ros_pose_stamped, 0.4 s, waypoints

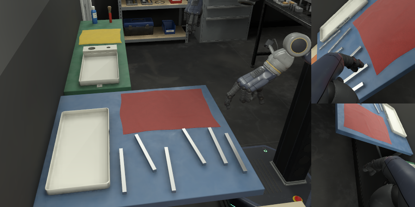R 394 -331 149, 0 0 -100, 51 86 0, 96, tips 15 -12 123, 24 105 124, 6 106 125, -10 40 69, -22 38 66. L 376 269 100, 0 0 -100, -100 1 0, 96, tips 15 12 123, 24 -105 124, 6 -106 125, -10 -41 66, -21 -38 60. Base. Camera 777 1003 630, -11 -82 -56, -99 14 0
right_pose: {position: {x: 0.3945, y: -0.3311, z: 0.1492}, orientation: {x: 0.262, y: 0.965, z: 0.001, w: 0.001}}
right_gripper: {position: 0.0960}
right_thumb: {thumb_x: 0.0151, thumb_y: -0.0122, thumb_z: 0.1230}
right_index: {index_x: 0.0238, index_y: 0.1054, index_z: 0.1244}
right_middle: {middle_x: 0.0060, middle_y: 0.1063, middle_z: 0.1253}
right_ring: {ring_x: -0.0102, ring_y: 0.0401, ring_z: 0.0686}
right_little: {little_x: -0.0219, little_y: 0.0384, little_z: 0.0662}
left_pose: {position: {x: 0.3762, y: 0.2686, z: 0.1004}, orientation: {x: -0.702, y: 0.712, z: -0.001, w: 0.000}}
left_gripper: {position: 0.0960}
left_thumb: {thumb_x: 0.0151, thumb_y: 0.0123, thumb_z: 0.1230}
left_index: {index_x: 0.0239, index_y: -0.1054, index_z: 0.1243}
left_middle: {middle_x: 0.0059, middle_y: -0.1062, middle_z: 0.1253}
left_ring: {ring_x: -0.0100, ring_y: -0.0405, ring_z: 0.0660}
left_little: {little_x: -0.0213, little_y: -0.0384, little_z: 0.0603}
base: {forward: 0.0000, left: 0.0000, turn_left: 0.000}

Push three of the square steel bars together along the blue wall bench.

right_pose: {position: {x: 0.3945, y: -0.3312, z: 0.1491}, orientation: {x: 0.262, y: 0.965, z: 0.001, w: 0.001}}
right_thumb: {thumb_x: 0.0149, thumb_y: -0.0120, thumb_z: 0.1231}
right_index: {index_x: 0.0231, index_y: 0.1056, index_z: 0.1242}
right_ring: {ring_x: -0.0104, ring_y: 0.0402, ring_z: 0.0671}
right_little: {little_x: -0.0206, little_y: 0.0382, little_z: 0.0619}
left_pose: {position: {x: 0.3819, y: 0.2806, z: 0.0960}, orientation: {x: -0.702, y: 0.712, z: -0.001, w: 0.000}}
left_gripper: {position: 0.0812}
left_thumb: {thumb_x: 0.0151, thumb_y: 0.0011, thumb_z: 0.1240}
left_index: {index_x: 0.0238, index_y: -0.0901, index_z: 0.1254}
left_middle: {middle_x: 0.0059, middle_y: -0.0941, middle_z: 0.1253}
left_ring: {ring_x: -0.0100, ring_y: -0.0407, ring_z: 0.0661}
left_little: {little_x: -0.0212, little_y: -0.0392, little_z: 0.0597}
